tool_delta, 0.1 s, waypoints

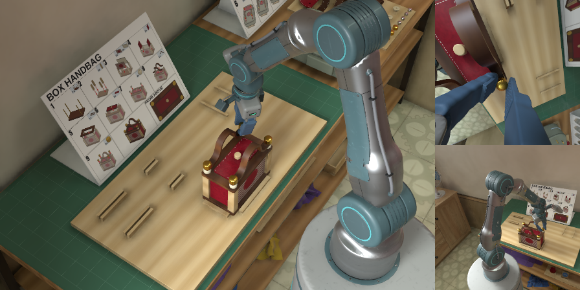R 63 1240 1129, -5 99 16, -28 -17 95, 20. Camera 1404, 0 76 65, 100 0 0

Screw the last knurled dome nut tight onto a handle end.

R500500500500500499510
